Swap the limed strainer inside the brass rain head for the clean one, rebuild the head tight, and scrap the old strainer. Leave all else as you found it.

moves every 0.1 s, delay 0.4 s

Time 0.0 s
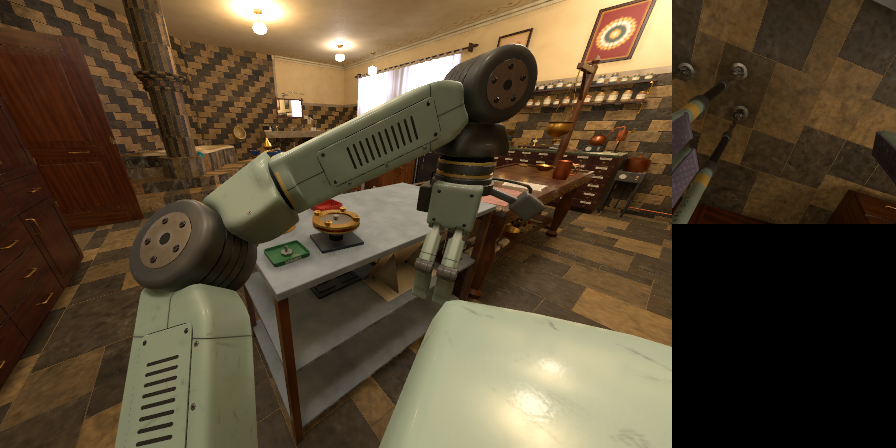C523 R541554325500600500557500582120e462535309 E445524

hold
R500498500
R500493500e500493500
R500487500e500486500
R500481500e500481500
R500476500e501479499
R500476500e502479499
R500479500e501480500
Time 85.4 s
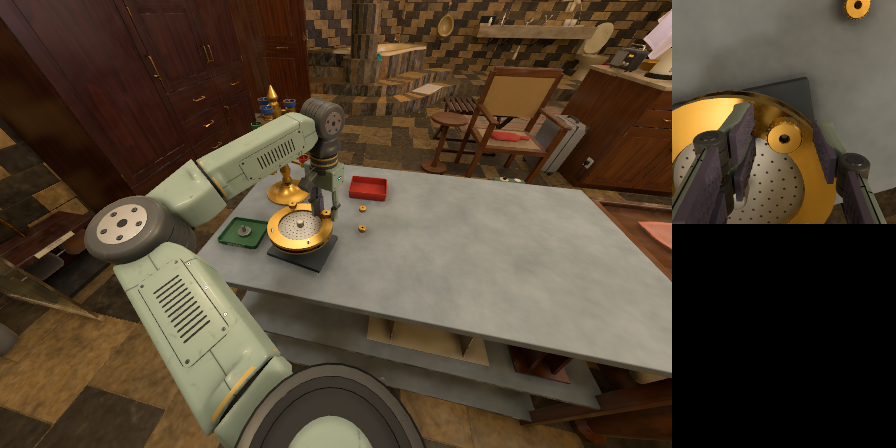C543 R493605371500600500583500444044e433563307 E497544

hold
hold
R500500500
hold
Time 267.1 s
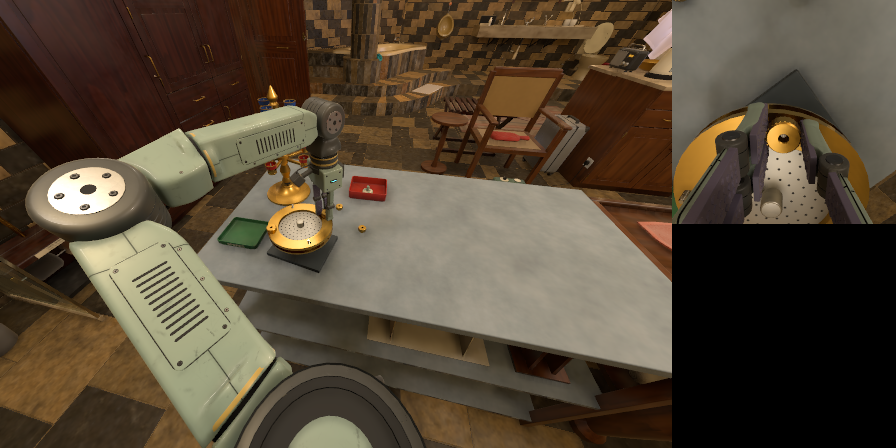C543 R493605371500600500552500415023e435546302 E497544

hold
R499500500500525500500
R499500500500550500500
R499500500500558500500
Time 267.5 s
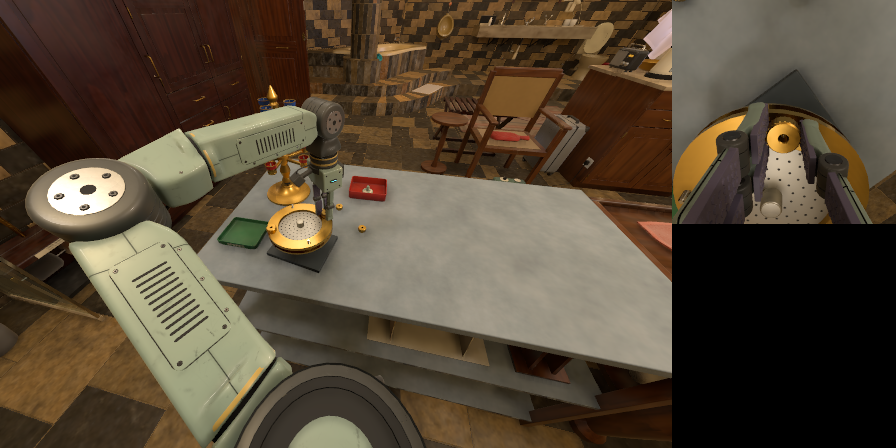C543 R493605371500600500552500415023e435546302 E497544

R499500500500559500500
R500500501500559500500e497519506
R500500501500560500500
R500500501500560500500
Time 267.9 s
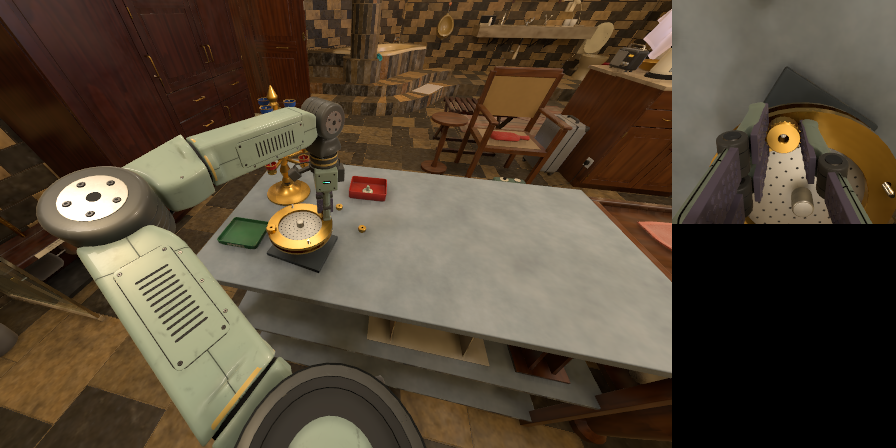C543 R493605371500600500507500400023e434549303 E497544

R500500500500560500500
R500500500500560500500e499507502
R500500500500561500500e500500500
R500500500500559500500
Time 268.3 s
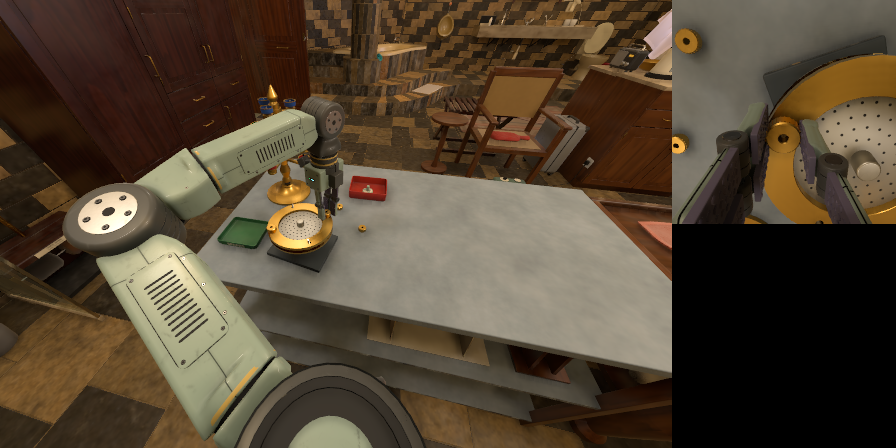C543 R493604371500600500427500432023e433557305 E497544

R500500500500560500500e500500500
R500500500500558500500e500496499
R500500500500560500500
R500500500500560500500e500498499
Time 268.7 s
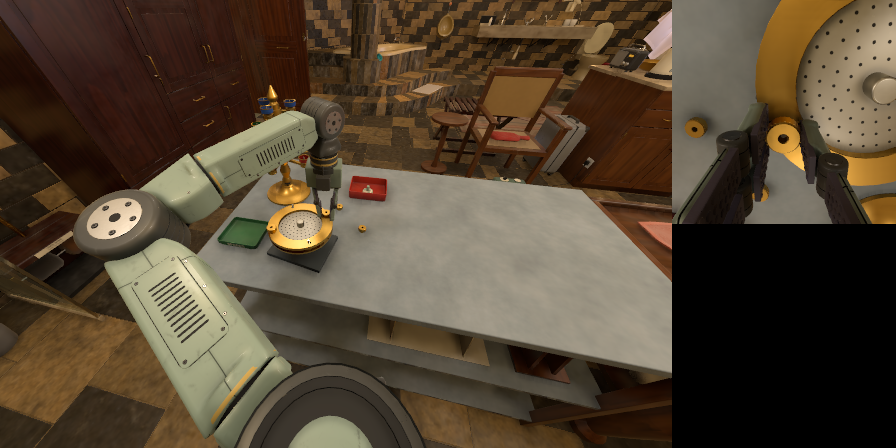C543 R493605371500600500401500516023e433560306 E497544

R500500500500560500500e501496499
R500500500500559500500
R500499500500559500500e500499500
R500499500500558500500e501496500
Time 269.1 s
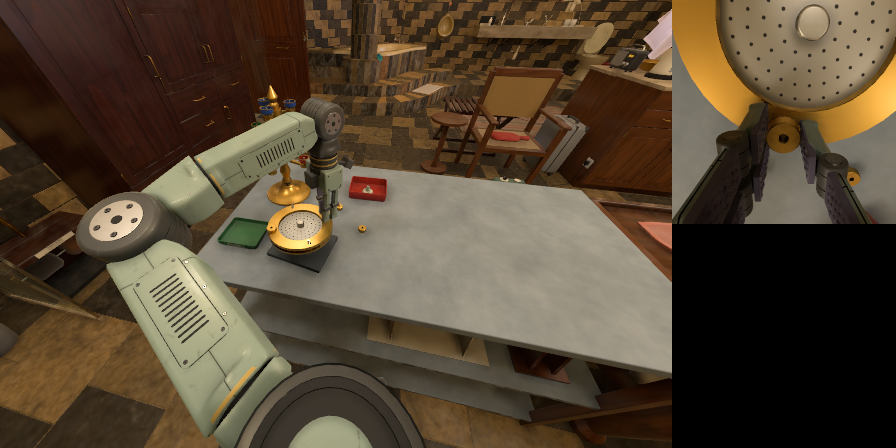C543 R493605371500600500451500587023e433561306 E497544

R500499500500560500500
R499499500500559500500e501500501
R499499500500560500500e501497500
R499499500500560501500
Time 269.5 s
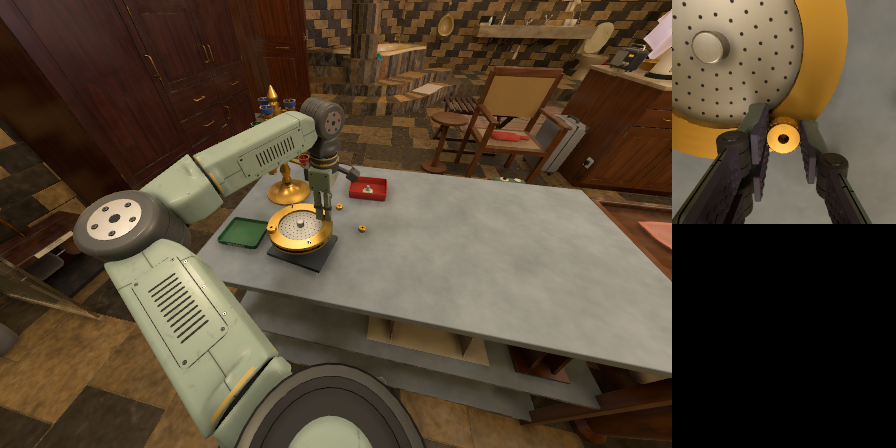C543 R493605371500600500537500593023e433560306 E497544

R499499500500561501500e501496500
R499499501500561500500e500495498
R499499500500556500500
R499499501500536500500
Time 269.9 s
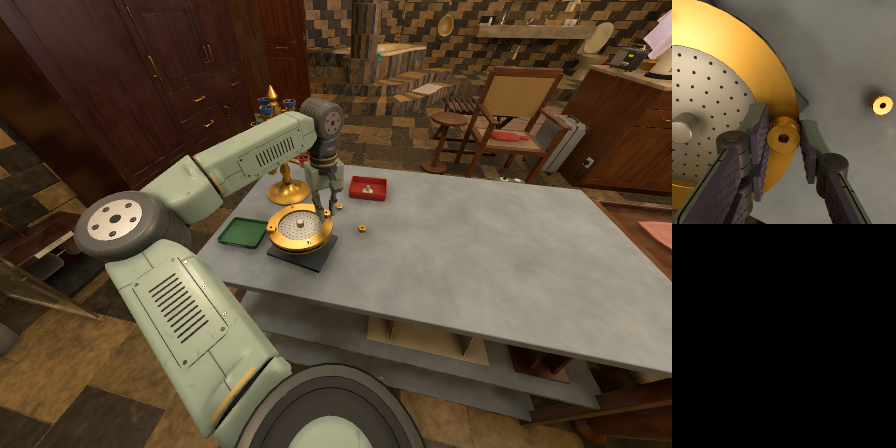C543 R493605371501600500595499531023e432560306 E497544

hold
hold
R499498500501501500500
hold
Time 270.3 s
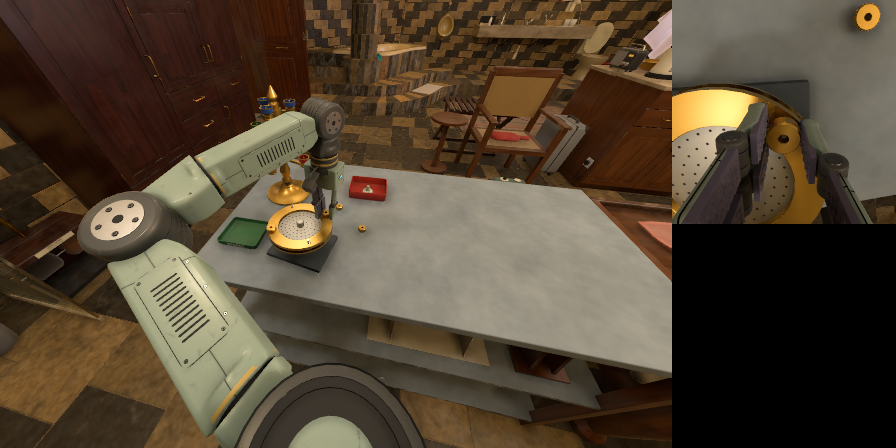C543 R493605371500600500587500451023e433561307 E497544

hold
R499498500500500500522
hold
hold
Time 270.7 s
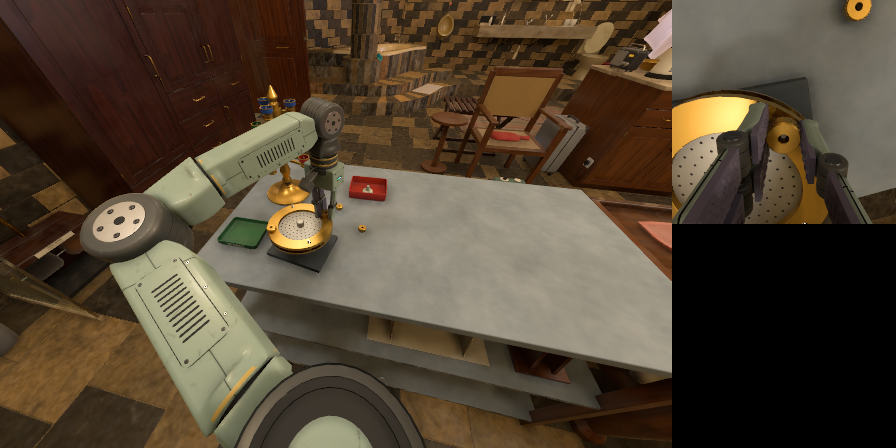C543 R493605371500600500584500446022e433562307 E497544

R500500500
hold
hold
hold
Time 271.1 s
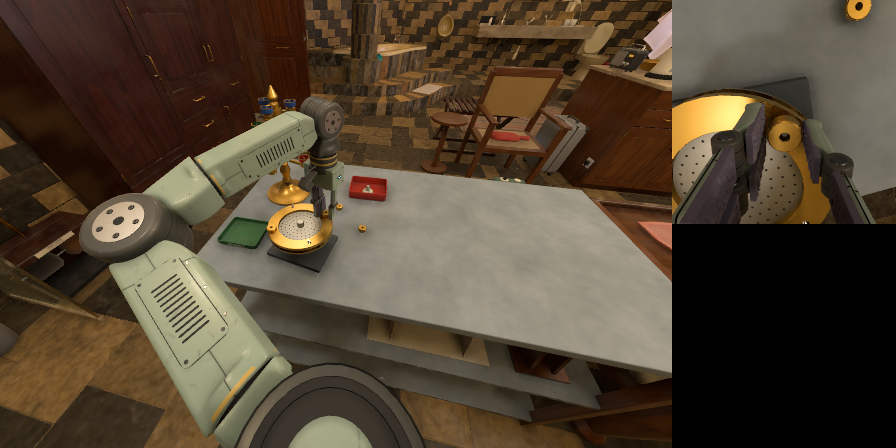C543 R493604371500600500584500446031e433562307 E497544

hold
R500492500500478500500
R501483501500456501500
R505477502500448501500
R511478504500447500500
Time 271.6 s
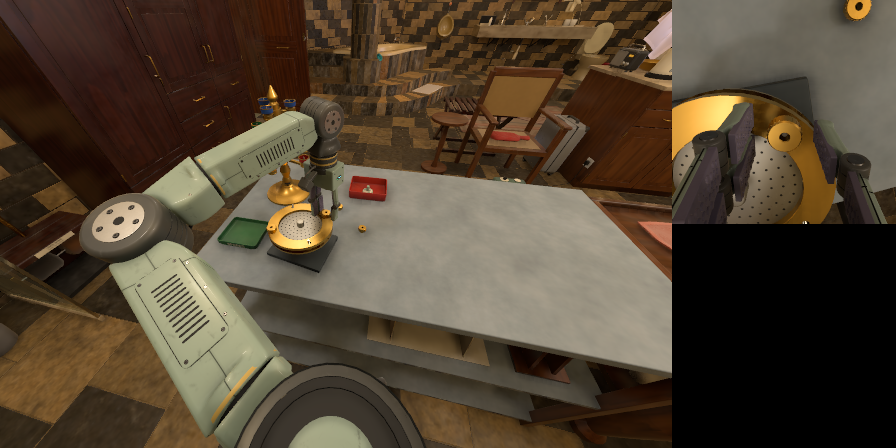C543 R493604371500600500584500446045e433562307 E497544

R521488507501447500500
R530500510501448500500e522480512
R534511512500448500500e523489516
R534519512500447500500e521505522
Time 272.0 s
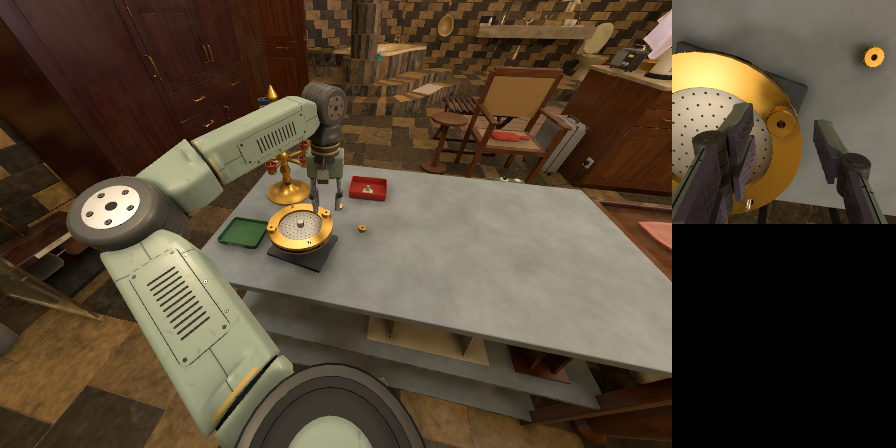C543 R495597372500600500600500506045e435555306 E497544

R531526511500447499500e518510520
R528530510501447499500e517506516
R522532508501448500500e512514515
R518532506501448500500e509517514
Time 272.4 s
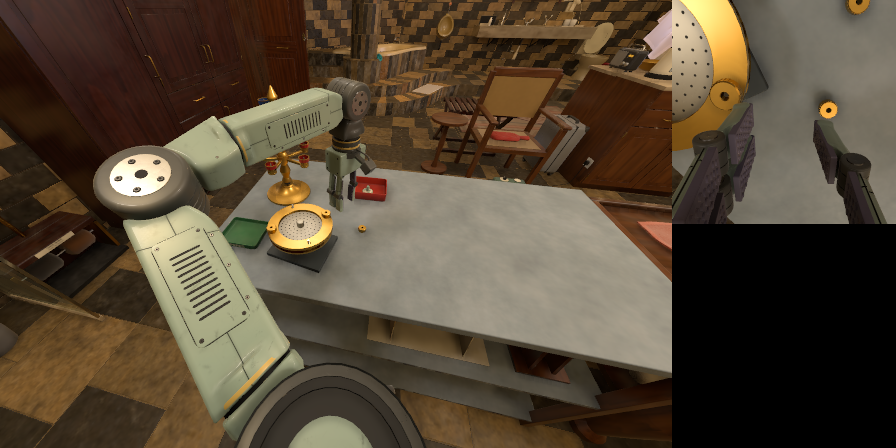C543 R508598376499600500566501575045e444547311 E497544

R512529504500446500500
R506521501500450500500
R501511500501469500500
hold
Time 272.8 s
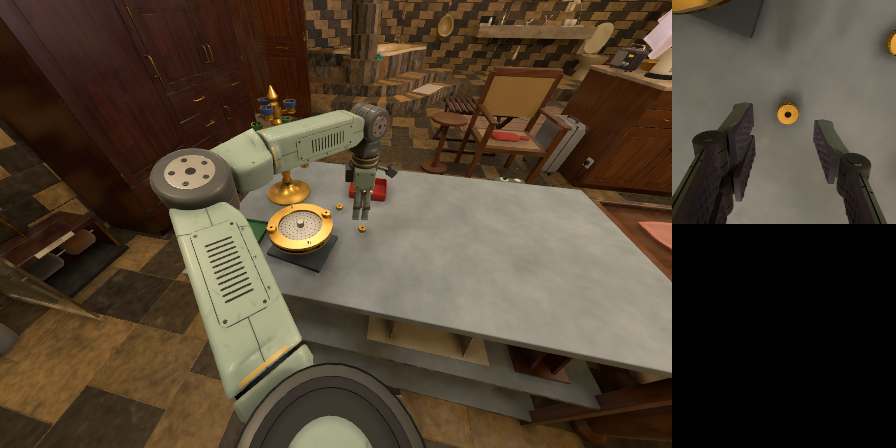C543 R519612380500600500492500600045e451552320 E497544

hold
R500499500500500500500
hold
R500502500
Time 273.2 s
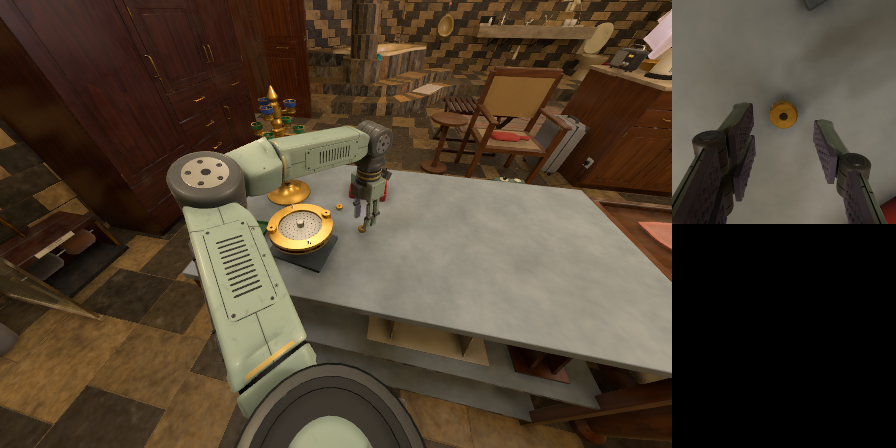C543 R521620381500600500439500579045e453554322 E497544

R501512500
R501522500
R500523500
R500518500500500499500
R500509500
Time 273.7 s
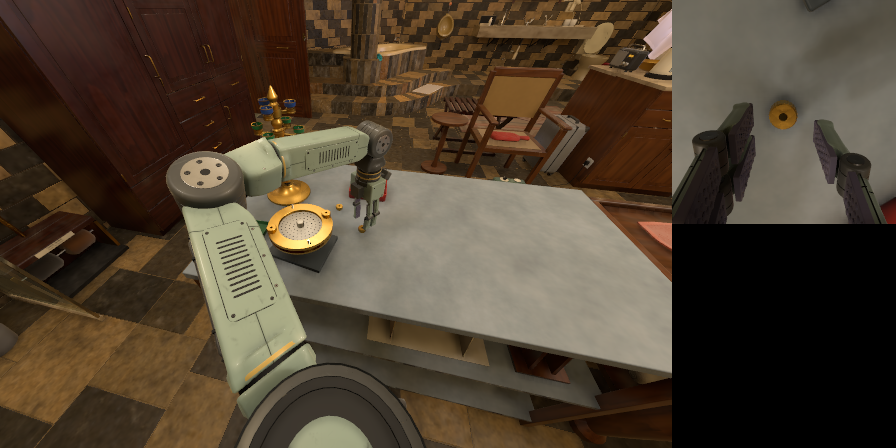C543 R521620381500600500438500579045e453554322 E497544

R500503500
hold
R500500500500500500460
R500500500500500500460
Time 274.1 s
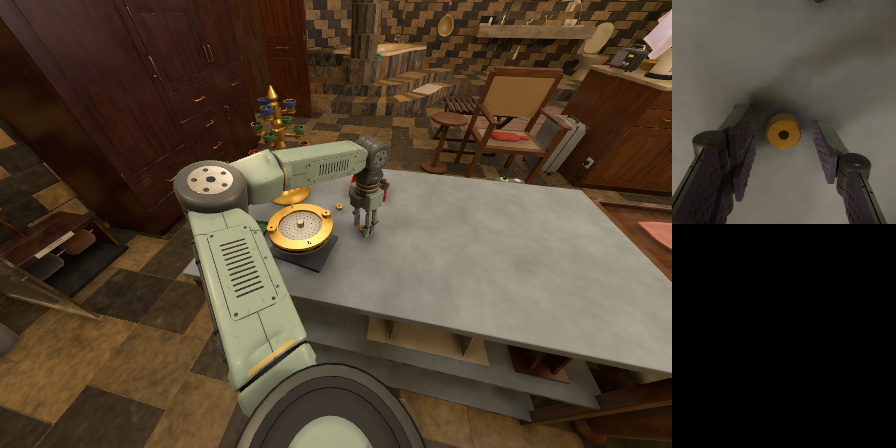C543 R522629381500600500438500579045e453558323 E497544

R500500500500500500460
R500500500500500500460
hold
hold
hold
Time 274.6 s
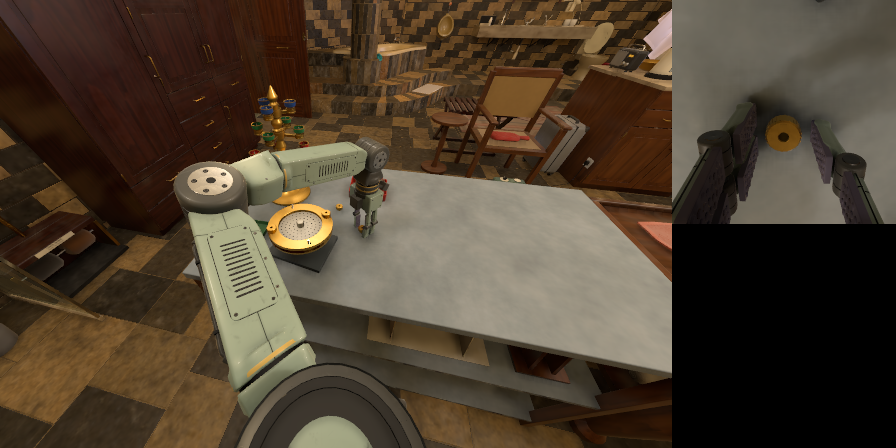C543 R522629381501600500438500579037e453559323 E497544

hold
hold
hold
hold
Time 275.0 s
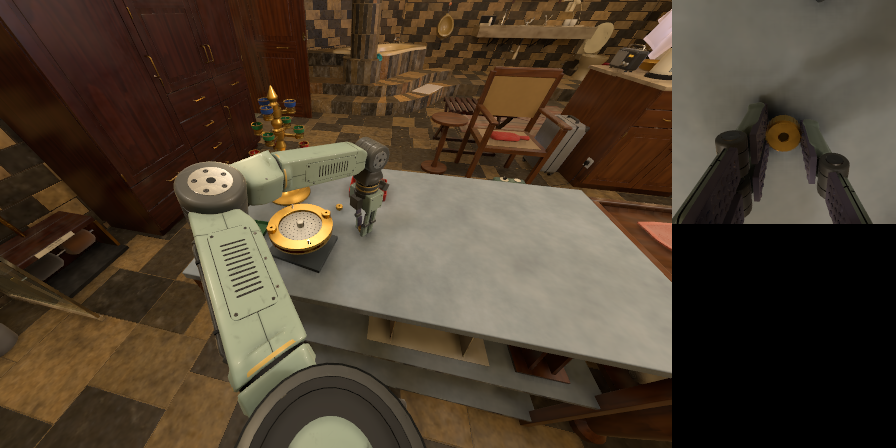C543 R522629381501600500438500579023e453559323 E497544

hold
R500486500500476500500
R499470499500453500500e503480495
R497456497500445500500e499484493
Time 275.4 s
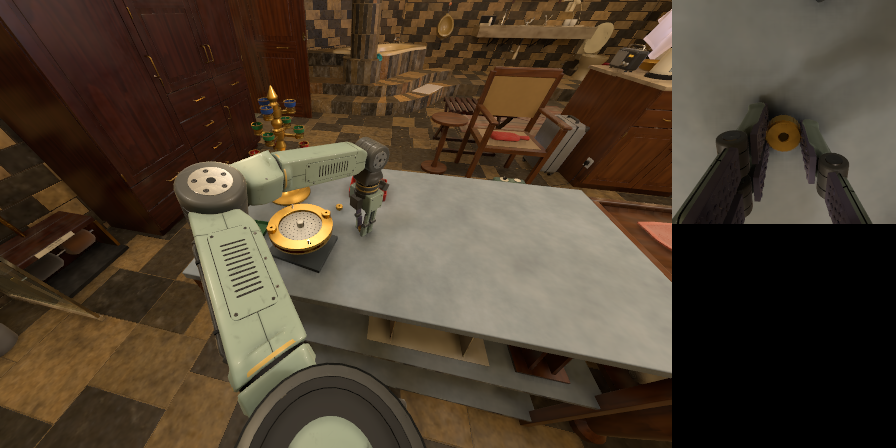C543 R522629381501600500438500579023e453559323 E497544

R493451494500444500500e494491492
R484452486499442500500e486493487
R475458478499442500500e480487479
R468468472500441501500e472489472
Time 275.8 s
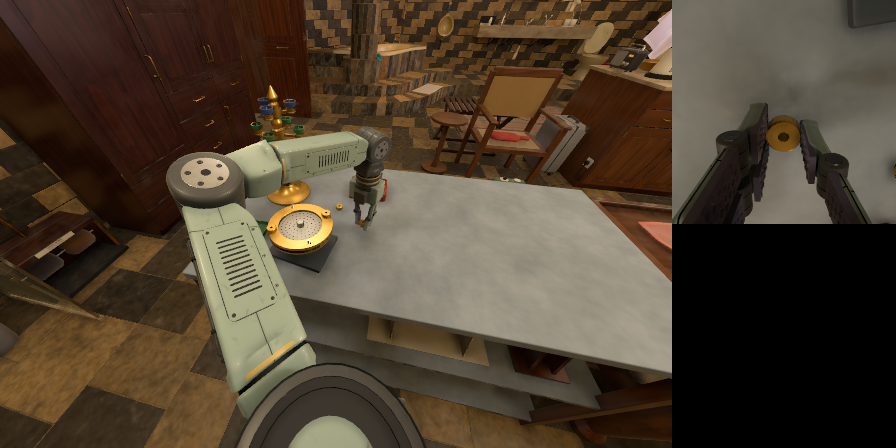C543 R521621381500600500410500544023e453554322 E497544

R464478467499442501500e469490466
R461488465499443500500e466497463
R458493463499442500500e466498458
R458499462499441500500e468499455
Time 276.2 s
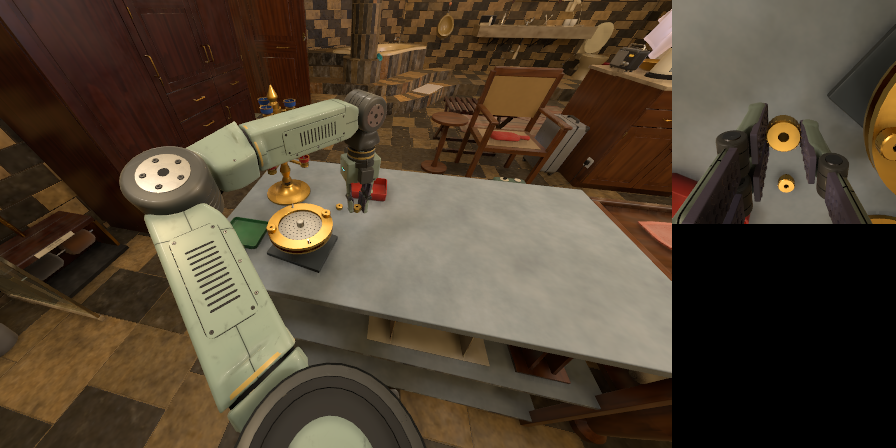C543 R513600374501600501409501458023e447549315 E497544

R460503464499442500500e471502455
R468506471499444500500e480496459
R476508479499448500500e490488466
R488506488499468500500
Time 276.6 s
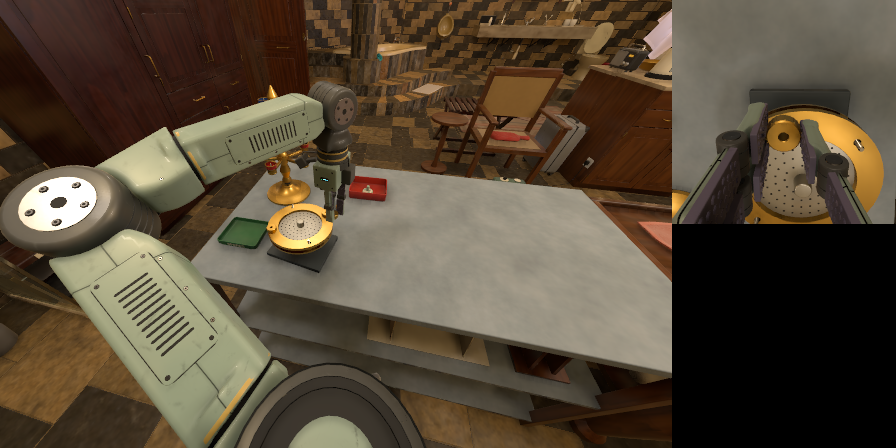C543 R496595358500600501474501404023e433547299 E497544

hold
R499501500500498500500
hold
hold
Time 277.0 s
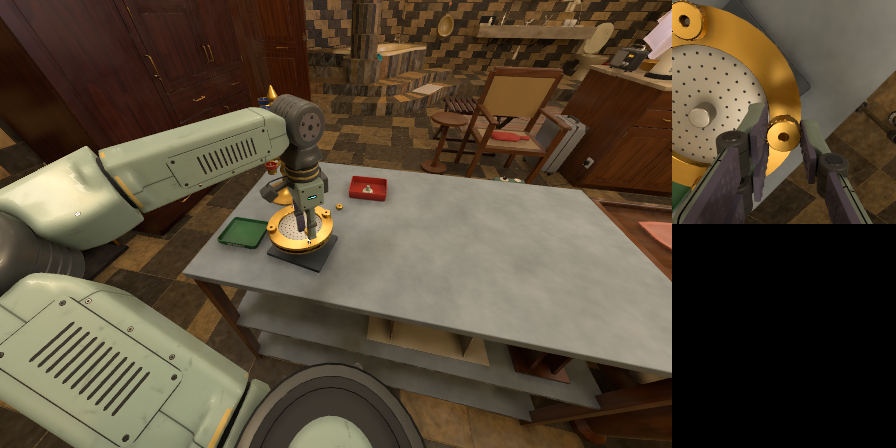C543 R483598347499600501550501413023e424544281 E497544

R500506500500502500500
R500513500499503500500
R500514500499504500500
R501511500500508500500
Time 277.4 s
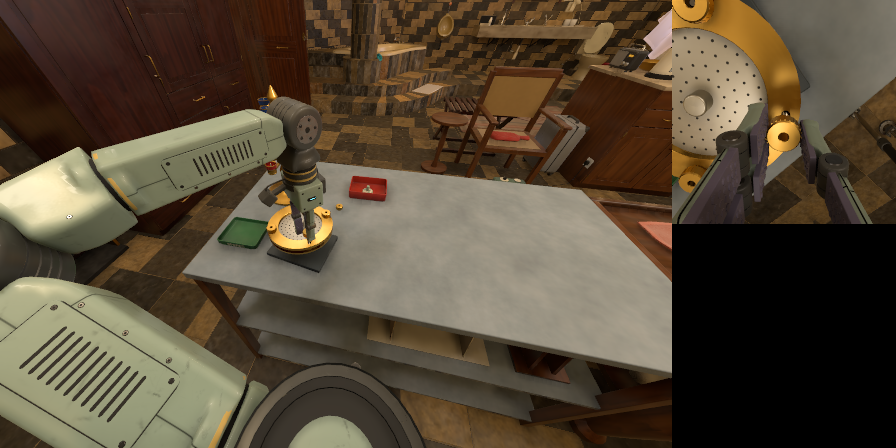C543 R483598346500600500554500416023e423544279 E497544

R501507500501527500500
R501502501500548499500
R501502501500558499500e493528510
R501502501500559499500
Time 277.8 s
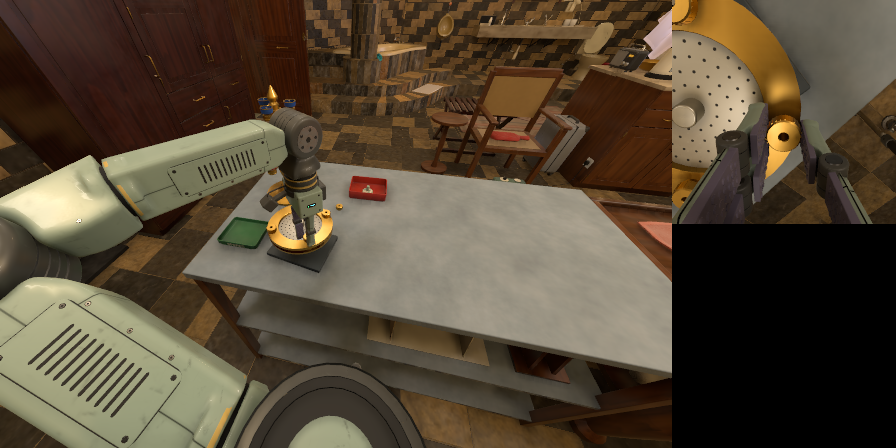C543 R483603346500600499549499413023e423546280 E497544

R501502500500560500500
R501502500500560500500e498511503
R501502500500561499500e499508502
R501502500499560500500e500500500
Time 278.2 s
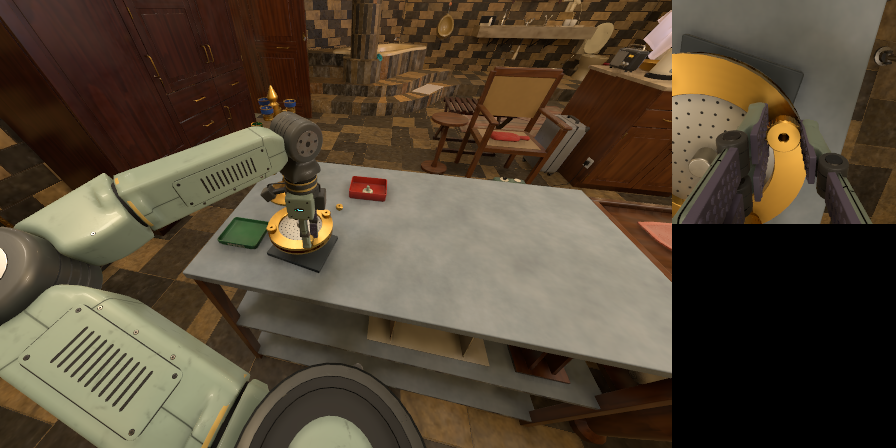C543 R483604346500600500481500402023e420553282 E497544

R501501500499560500500e500501501
R501501500499560500500e500499500
R501501500500559500500e499504501
R500501499500560500500e500499499
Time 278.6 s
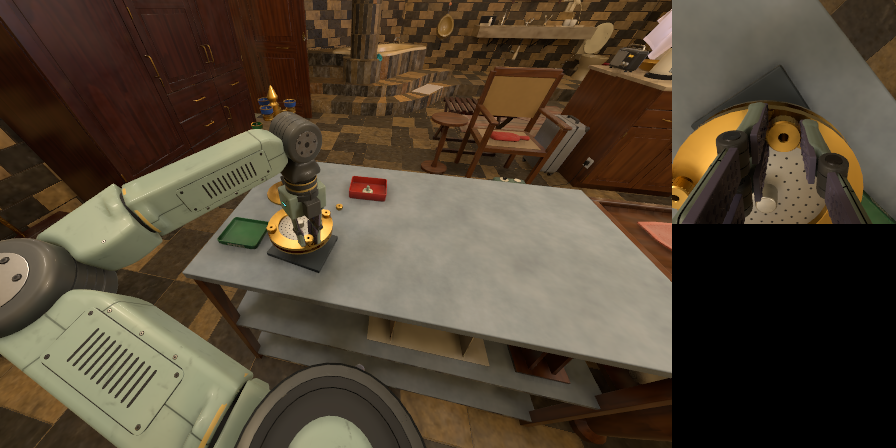C543 R483604346500600501412500453023e419559284 E497544

R500501499499559500500e500500500
R500501500499559500500e499500499
R500501500500560500500e500503501
R500501500500559500500e500498499
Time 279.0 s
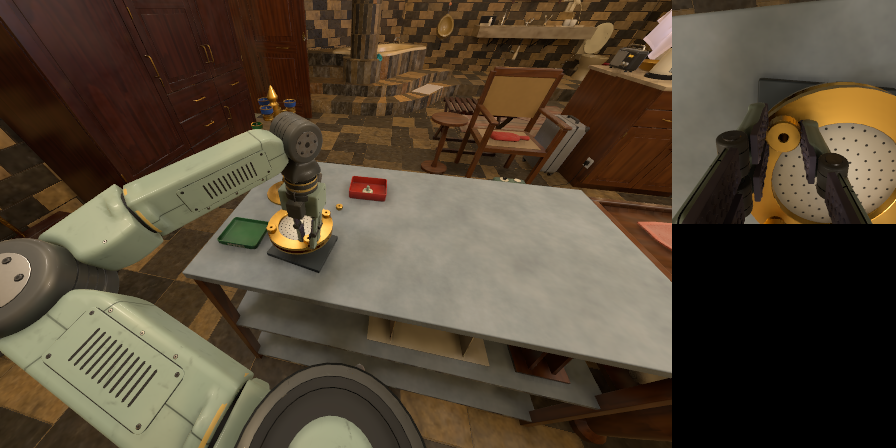C543 R483604346500600501409500541023e419560285 E497544

R500501500500560500500e500502501
R499501500500560500500e500499499
R499501500500559500500e500503501
R499501500500559500500e501498500
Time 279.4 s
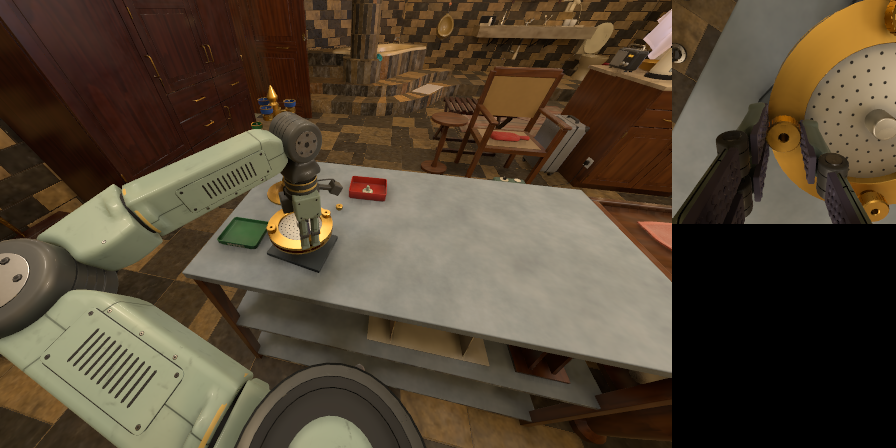C543 R483604346500600500474500597023e419559284 E497544

R500501501500560501500e500502502
R500501501500560500500e500499500
R500501501500559500500e500501501
R500501501500558500500e500497499
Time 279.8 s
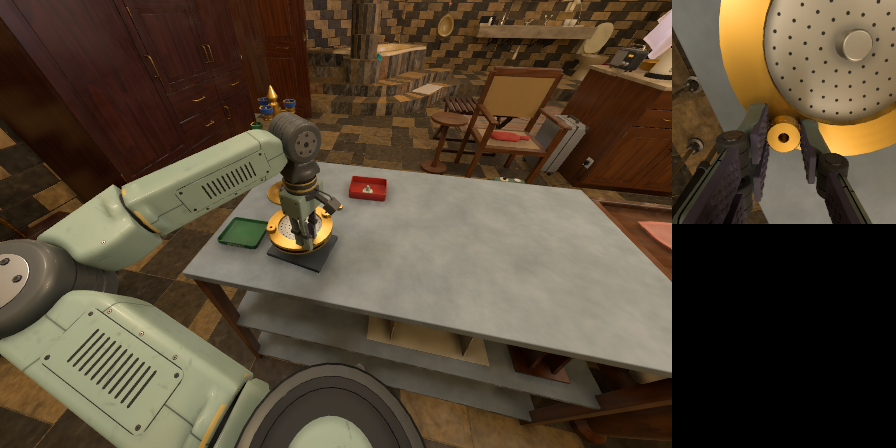C543 R483604346501600500559500581023e419560284 E497544

R500501501500560500500e500502501
R500501501500556500500
R500501501500535500500
R500501501501512500500
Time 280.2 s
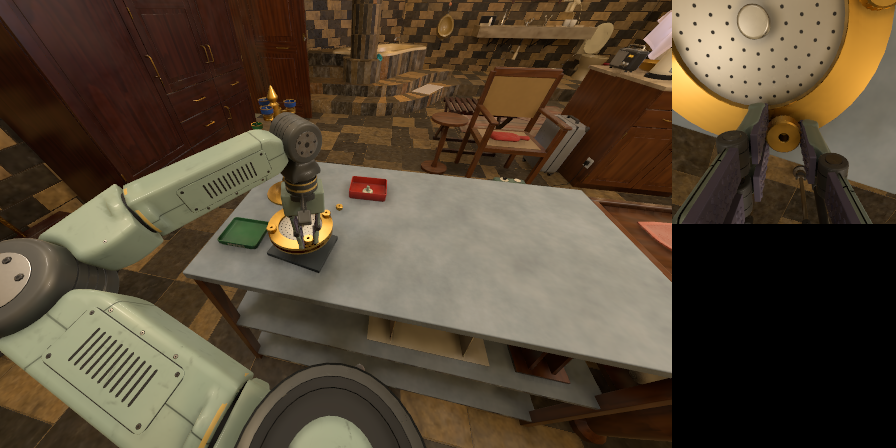C543 R483604346500600500600500504023e419560285 E497544

hold
hold
R500501501500499500510
hold
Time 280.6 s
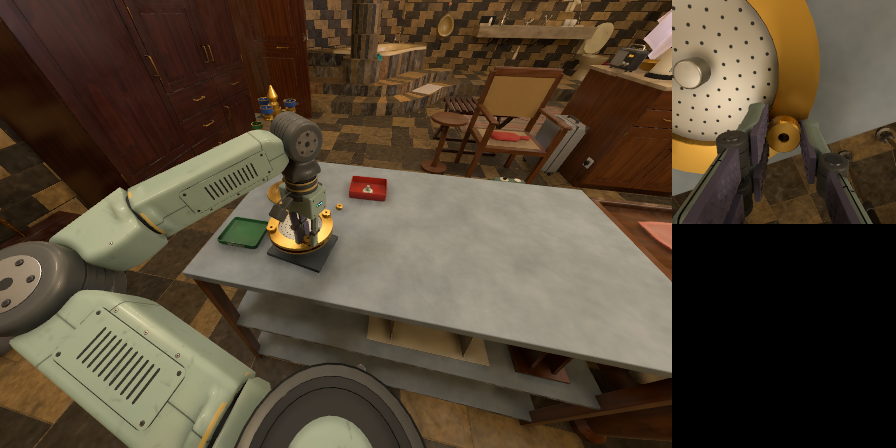C543 R483604346500600500582500443023e419562286 E497544

hold
hold
R500499500500496500500
R500499500500475500500
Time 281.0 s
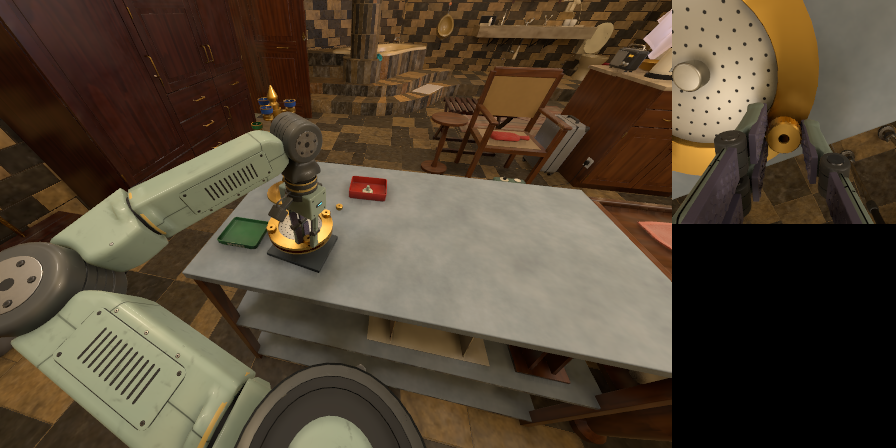C543 R483604346500600500582500443027e419562286 E497544

R500500500500453500500
R500499500500443500500e503475490
R500499500500442500500
R500499500500441500500
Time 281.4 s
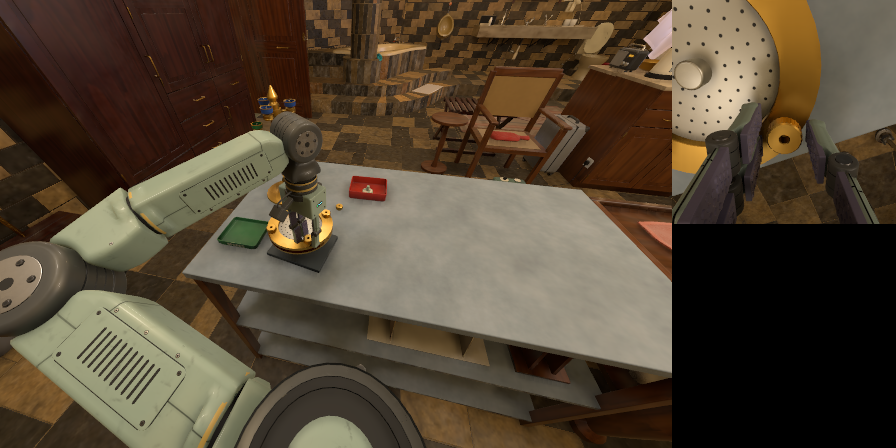C543 R483604346500600500586500449033e419562286 E497544

R500500500500441500500e502490495
R500500500501440500500e501496497
R500500500501440500500e499502500
R500500500500440500500e499502501
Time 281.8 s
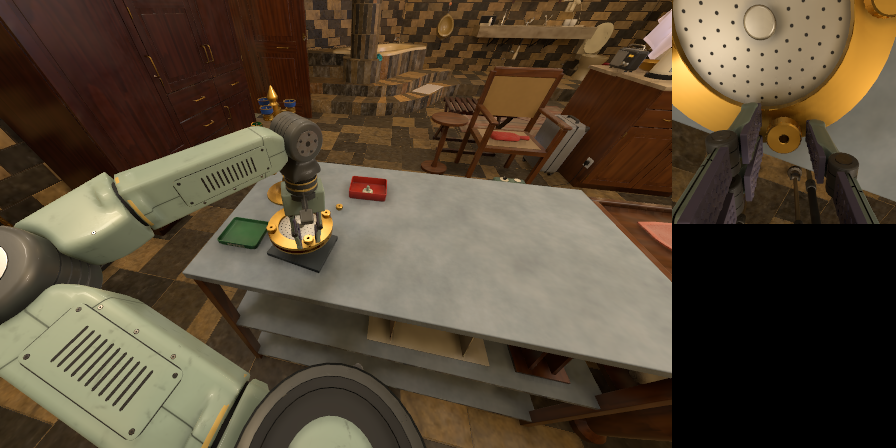C543 R483604346500600499595500530033e421553282 E497544

R501500500500442500500e500500500
R500500500500442500500e501498499
R500500500500442500500e500498499
R500500500500441500500e499502500
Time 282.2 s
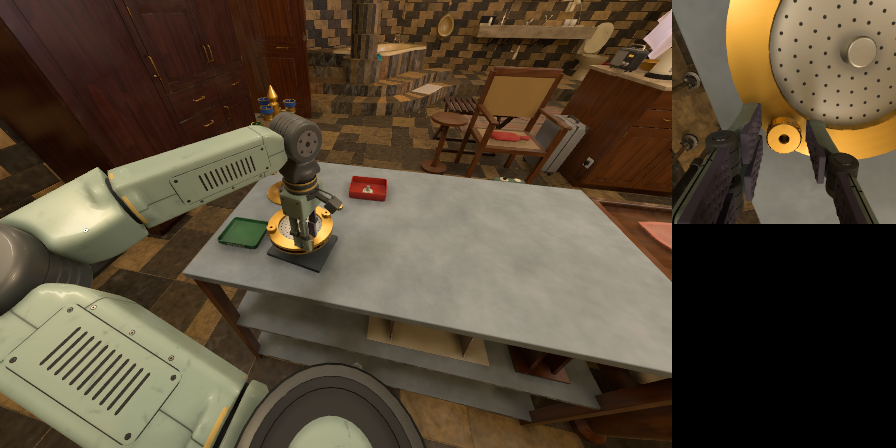C543 R483604346500600500534500594033e421550281 E497544

R500500500500440500500e500499499
R500500500500440500500e499502500
R500500500500441500500e500500500
R500500500500441500500e500500500
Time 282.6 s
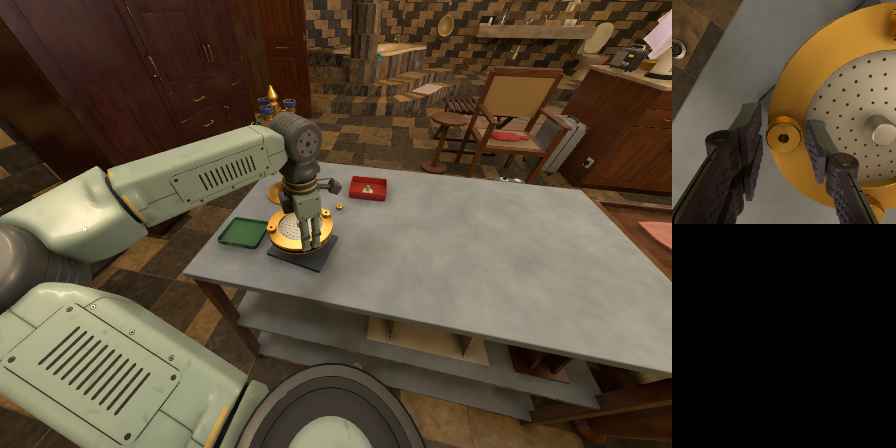C543 R483604346500600500449500586033e421550281 E497544

R500500500500440500500e499503501
R500500500500441500500e500499500
R500500500500442501500e501498500
R500500500500441501500e501496499
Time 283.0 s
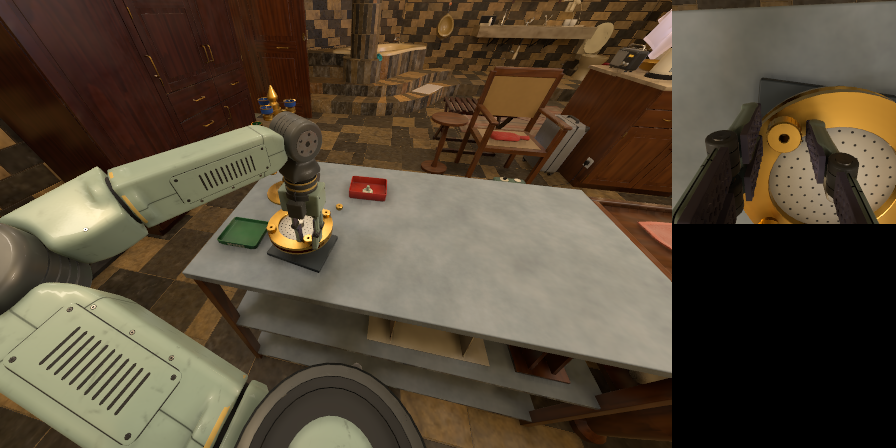C543 R483604346500600500401500514033e421550281 E497544

R500500500500445500467e499503501
R500500500500466500500e498506502
R500500500500488500500
R500500500
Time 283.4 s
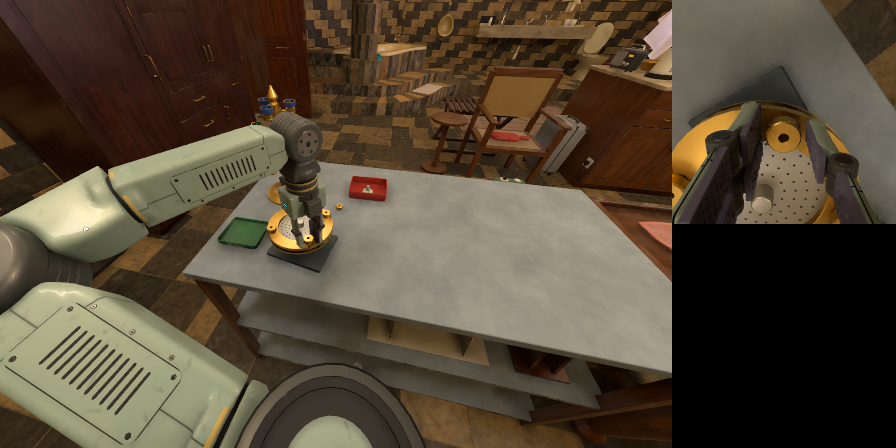C543 R483604346500600500428500431033e421550281 E497544

hold
hold
hold
hold
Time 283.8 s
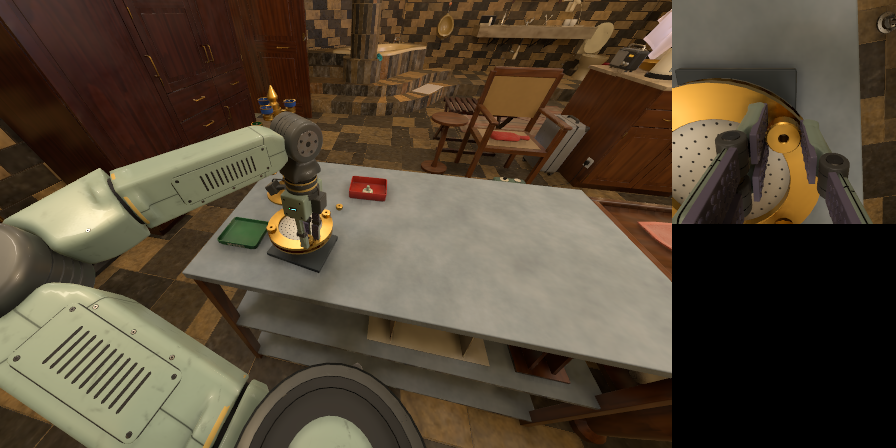C543 R483604346500600500463500407023e421551281 E497544

R500500501500505500500
R500500501500525500500
R500500501500547500500
R500500501500558500500e495526509
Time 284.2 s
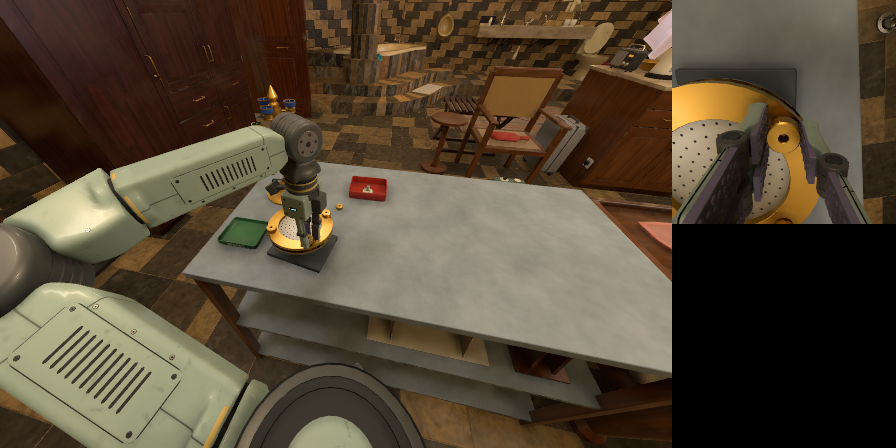C543 R483604346500600500462500407023e421551281 E497544

R500500500500559499500e497516505
R500499500500560499500e499507502
R501499500500559500500e500500500
R501499500500559500500e500501501
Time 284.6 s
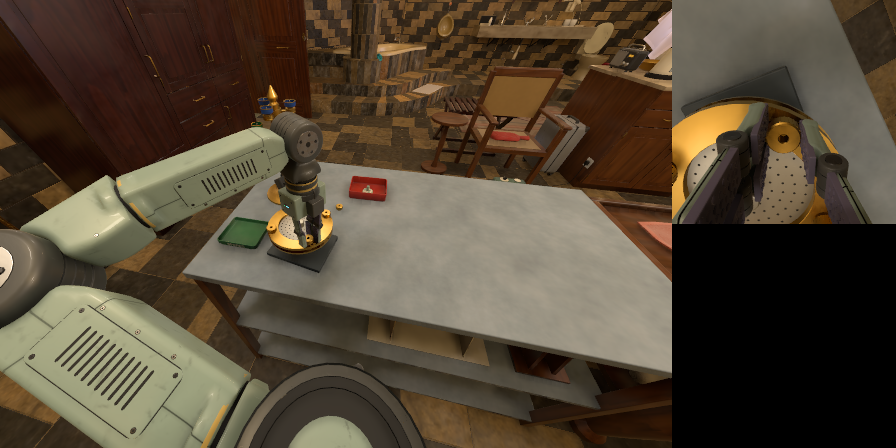C543 R483604346499600500424499435022e420555283 E497544

R500499500500559499500e500499499
R500499500500560500500e500500500
R500499500500558500500e500500500
R500499500500559500500e500502501
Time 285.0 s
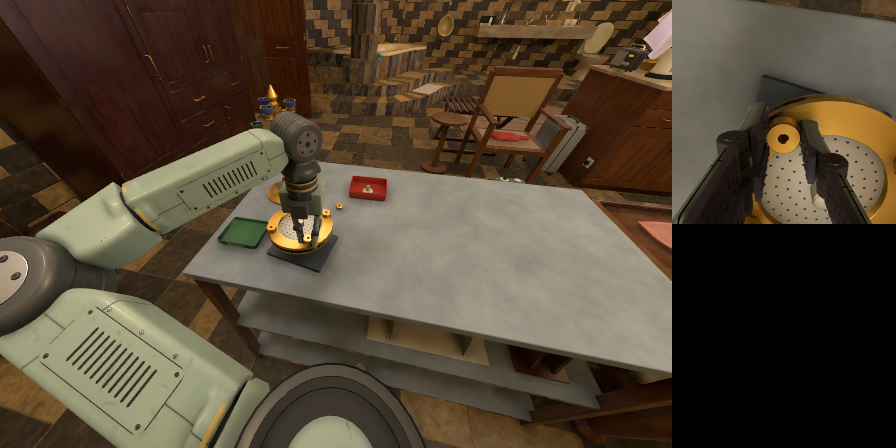C543 R483604346500600500402500519022e420559284 E497544

R500499500500559500500e500500500
R500499500499560500500e500500501
R500499500500559500500e501498500
R500499500500559500500e500500500
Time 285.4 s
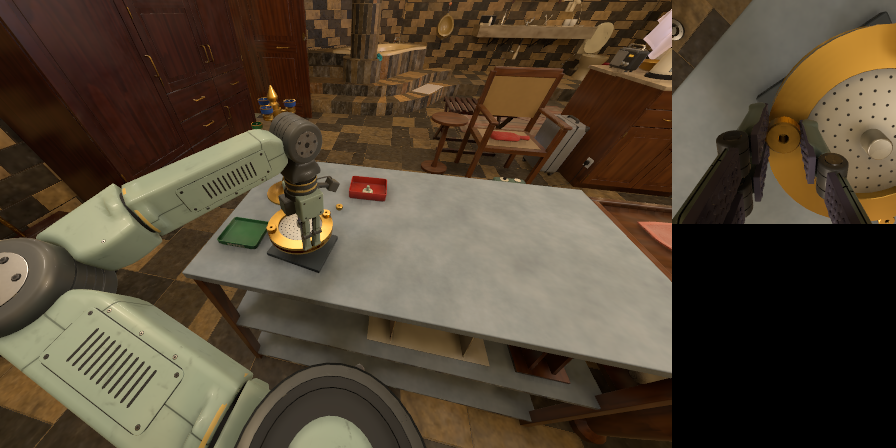C543 R483604346500600500454500589022e419559284 E497544

R500499500499560500500e501498501
R500499500500559500500e500500500
R500499500500559500500e500500500
R500499500500560500500e501499501
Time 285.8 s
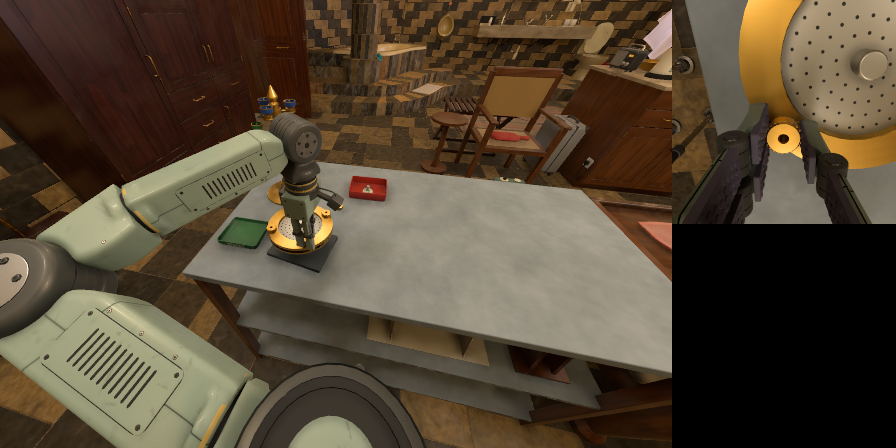C543 R483604346500600500540500591022e419559284 E497544

R500499500500558500500e501497500
R500499500500559500500e501499501
R500499500500554500500
R500499500500535500500
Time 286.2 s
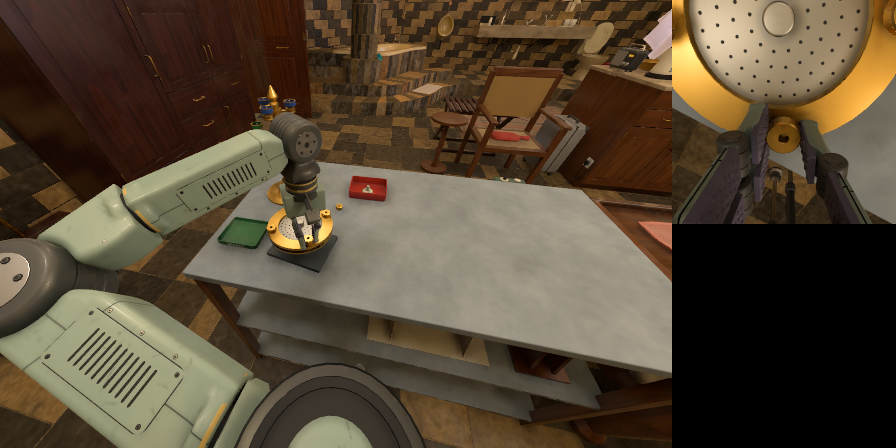C543 R483604346500600500597500525022e419559284 E497544

hold
R500499501500502500500
hold
R500499501500500500510
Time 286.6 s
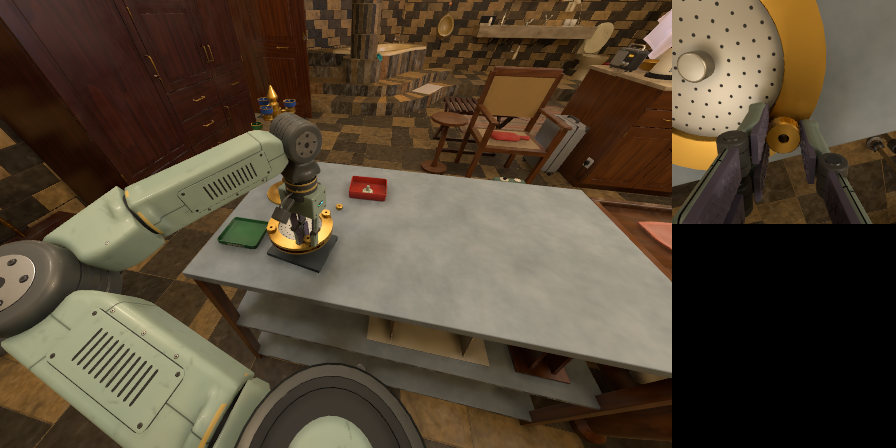C543 R483604346500600500585500447022e419561285 E497544

hold
hold
hold
R500500499500496500500
R500500499500475500500
